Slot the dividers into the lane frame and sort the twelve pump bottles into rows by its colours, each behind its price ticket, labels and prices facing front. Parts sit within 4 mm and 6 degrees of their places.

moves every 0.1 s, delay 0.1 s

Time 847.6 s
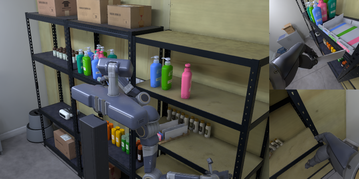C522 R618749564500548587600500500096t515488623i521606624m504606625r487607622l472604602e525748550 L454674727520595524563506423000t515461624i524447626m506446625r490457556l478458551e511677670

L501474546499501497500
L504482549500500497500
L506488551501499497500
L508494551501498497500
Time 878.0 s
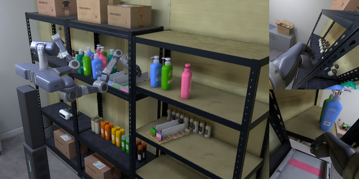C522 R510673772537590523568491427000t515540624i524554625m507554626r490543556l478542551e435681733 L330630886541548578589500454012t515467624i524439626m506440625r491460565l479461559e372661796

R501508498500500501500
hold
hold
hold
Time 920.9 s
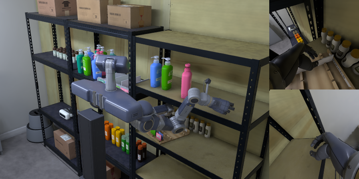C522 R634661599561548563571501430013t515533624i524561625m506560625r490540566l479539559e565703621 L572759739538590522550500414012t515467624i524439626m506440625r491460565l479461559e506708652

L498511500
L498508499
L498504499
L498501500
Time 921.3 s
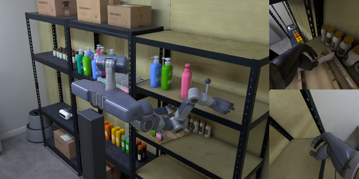C522 R634661599561548563571501430013t515533624i524561625m506560625r490540566l479539559e565703621 L572763739538590522550500413012t515467624i524439626m506440625r491460565l479461559e506710653

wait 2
Lt500496500i500505500m500505500
Li500506500
Lt500496500i500506500m500506500
Lt500496500i500507500m500506500
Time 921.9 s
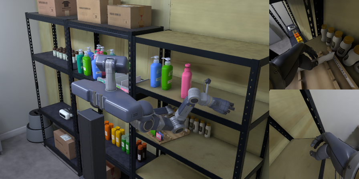C522 R634661599561548563571501430013t515533624i524561625m506560625r490540566l479539559e565703621 L572764739538590522550500413005t515464624i524444626m507444626r491460565l479461559e506710653

Lt500496500m500505500
Lt500498499i499502499m500502499
Lt501492497i498504498m499503498r500500499l500500499
Lt502485494i498505497m499505496r500500497l500500497
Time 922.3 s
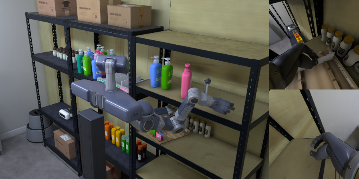C522 R634661599561547563571501430013t515533624i524561625m506560625r490540566l479539559e565703621 L572763739538590522550500414001t515464625i524448626m507447626r491460565l479461559e506710653

Lt502483494i499505497m499506497
Lt502481494i499506497m500507497r500500497l501500497
Li499506497r499500497l501499498
Lt502483494l501499498
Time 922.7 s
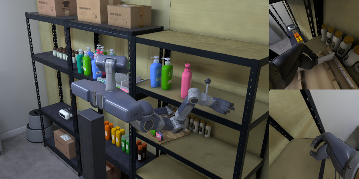C522 R634661599561548563571501430013t515533624i524561625m506560625r490540566l479539559e565703621 L572763739538590522550500414000t515463625i524449626m507448625r490460561l479460555e506710653

Lr500500497l500500498
L498498500l500500498
L498493500t502482494r500499497l500500498
L498487500
L498481499500501500500l500499498e505491496
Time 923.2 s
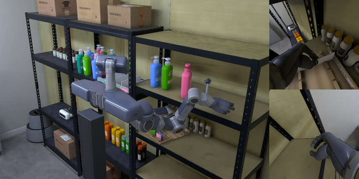C522 R634661599561548563571501430013t515533624i524561625m506560625r490540566l479539559e565703621 L572762739538590522550500414000t515463625i524449626m507449625r490459558l479460553e506709652

L499478499e505489495
L499482499502504501500i498505498r500499499
L499490499504508502500
L500494498504510502500
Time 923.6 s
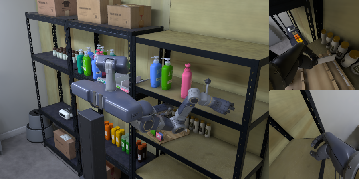C522 R634661599561548563571501430013t515533624i524561625m506560625r490540566l479539559e565703621 L572754739538590522546502411000t514463625i524450625m507448626r490458557l478459552e507707649

L500494499505511503500t503482493i499504498r499499499l500499499
L499494498506512503500
L499494498506512503500
L500494497506513503500
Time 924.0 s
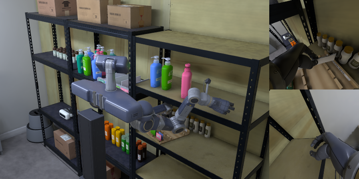C522 R634661599561548563571501430013t515533624i524561625m506560625r490540566l479539559e565703621 L573752738538590523529511405000t514463625i523450625m507448626r490458556l478458551e505710644

L500494496506514503500e497502491
L499493493506514503500
L496492489506514502500
L492491483505513502500
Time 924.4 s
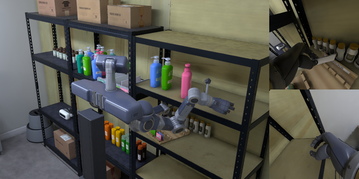C522 R634661599561548563571501430013t515533624i524561625m506560625r490540566l479539559e565703621 L574749736539589523508521403000t514463625i523450625m507448626r489458556l478458551e502712638

L488490476505511502500
L483490467504508501500
L479490460502506500500e478507464
L477490456500503499500e475505463
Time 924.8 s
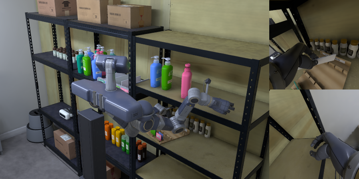C522 R634661599561548563571501430013t515533624i524561625m506560625r490540566l479539559e565703621 L568745723540589523493528404000t514463625i523450625m507448626r489458556l478458551e493716623

L476491455499500498500e471505465
L475493455498498498500i499503498m498508495r500499500e469504467
L475496455496497497500e467503470
L477500454495496496500e464503473
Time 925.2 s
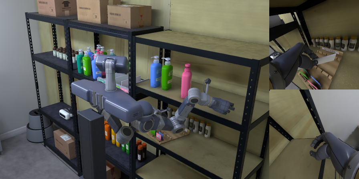C522 R634661599561548563571501430013t515533624i524561625m506560625r490540566l479539559e565703621 L558742703544587521493527404000t514463625i523450626m506448625r490457556l478458551e478718608

L479503456495495496500m500507496e464502477
L485505467496496497500e474501485
L491506480496497498500
L494507486496497498500
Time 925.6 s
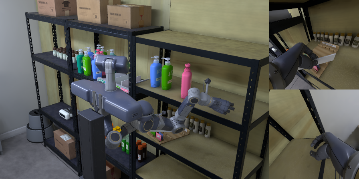C522 R634661599561547563571501430013t515533624i524561625m506560625r490540566l479539559e565703621 L550743687548586519500521402000t514463624i523450626m507448625r490457556l478458551e465719601

L495506487497498498500
L494504487497498497500e487508501
L494503487497498497500e479536526
L494508480496498498500e471558555
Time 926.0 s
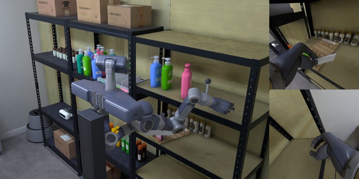C522 R634661599561548563571501430013t515533624i524561625m506560625r490540566l479539559e565703621 L549745681551585516505516401000t514463624i523450626m507448625r490457556l478458551e458727605

L491519470494499499500e471553563
L490525464492500500500e477534551
L493525463492501502500e487518535
L495523465494502504500e495510524
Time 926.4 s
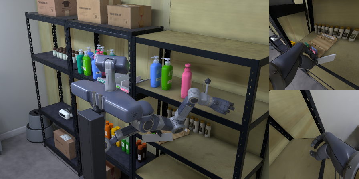C522 R634661599561548563571501430013t515533624i524561625m506560625r490540566l479539559e565703621 L546753668552585509506507400000t514463624i523450626m507448625r490457556l478458551e448744628

L496520470495504506500e499507517
L497517476496504505500e502504512
L498513483497503504500e502502508
L498508489498503503500t504481493i500502498m499508496e503501505
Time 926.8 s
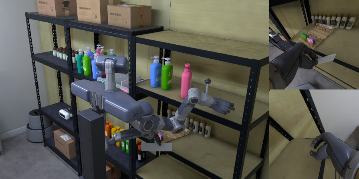C522 R634661599561548563571501430013t515533624i524561625m506560625r490540566l479539559e565703621 L544762655546589501501501400000t514463624i523450626m507448625r490457556l478458551e448746634

L498503495499502502500e502501503
hold
hold
hold
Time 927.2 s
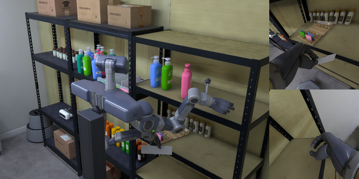C522 R634661599561548563571501430013t515533624i524561625m506560625r490540566l479539559e565703621 L544764653543590499499500400000t515462624i524450626m507448625r490457556l478458551e448746635

hold
L498499500
B500504500
B498513500
B497524501
B496533501
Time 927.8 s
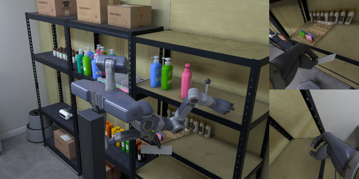C522 R633662600561548563571502430013t515533624i524561625m506560625r490540566l479539559e560703625 L542764654543590499499500400000t515462624i524450626m507448625r490457556l478458551e444746639

B495542502
B493550502
B492556502
B492560502
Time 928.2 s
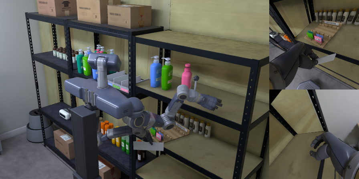C522 R615661616561548564572501431013t515533624i524561625m506560625r490540566l479539559e543703639 L525764669543590499499500400000t515462624i524450626m507448625r490457556l478458551e427746653

B492563502
B492565502
B492564502
B492561502
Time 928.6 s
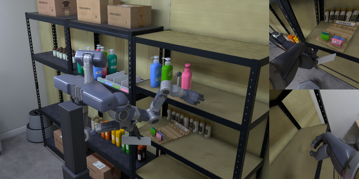C522 R594661635560547564572501431013t515533624i524561625m506560625r490540566l479539559e521703658 L503764687543590500500500400000t515462624i524450626m507448625r490457556l478458551e404746671

B493557502
B494552502
B494545501
B495537501
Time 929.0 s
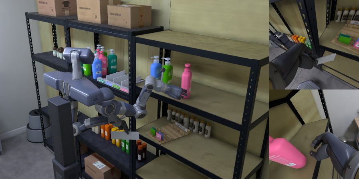C522 R573660653560547564573501431013t515533624i524561625m506560625r490540566l479539559e503703674 L483764704544590500500500400000t515462624i524450626m507448625r490457556l478458551e386746686

B496528501
B498517501
B499507500
hold
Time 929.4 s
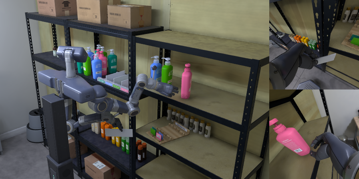C522 R564660660560547564573500431013t515533624i524561625m506560625r490540566l479539559e496703680 L474764712544590500501499400000t515462624i524450626m507447625r490457556l478458551e379746691

hold
hold
hold
hold
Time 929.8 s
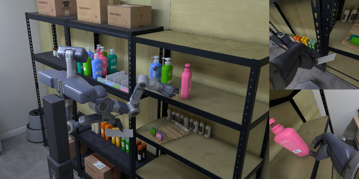C522 R567661658560548564573501431013t515533624i524561625m506560625r490540566l479539559e496703679 L476764710543590500500500400000t515462624i524449626m507448625r490457556l478458551e379746691

hold
Lt505481493i499501499
hold
hold
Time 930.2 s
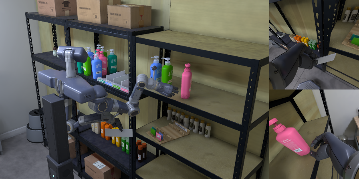C522 R565661659560547564573501431013t515533624i524561625m506560625r490540566l479539559e496703680 L475764711543590500501500400000t515462624i524449626m507448625r490457556l478458551e379746691

L496492503i499503498
L491483508e501502509
L487476513501499499500e502503514
L485471517e503503513
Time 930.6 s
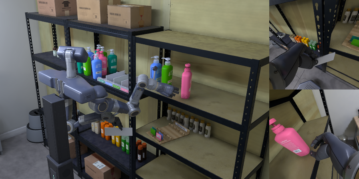C522 R566661659560547564573501431013t515533624i524561625m506560625r490540566l479539559e496703680 L473759713544590500501500400000t516462624i524448626m507448625r490457556l478458551e380747695

L483465519501499499500e505501508
L482460520501499499500
L482458521501499499500
L481458522501499499500t503481492
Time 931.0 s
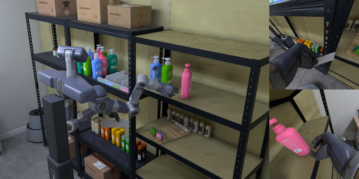C522 R566661659560548564573501431013t515533624i524561625m506560625r490540566l479539559e496703679 L466743722545589502502502400000t516462624i524448626m507448625r490457556l478458551e383747696

L481458523502498499500e519493486
L481458524502498499500e524490484
L481458523502499499500e530487486
L482458524502499499500e535482482
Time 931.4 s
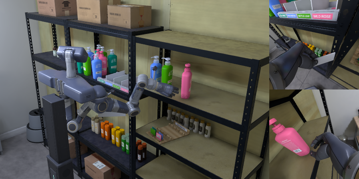C522 R566661659560547564573501431013t515533624i524561625m506560625r490540566l479539559e496703679 L459724733546588505504504400000t515462624i524448626m507447625r490457556l478458551e393742690

L482458524502498499500e539473473
L482459524503498499500e541464471
L483459524503499500500e543458474
L483459525503498500500e545454484
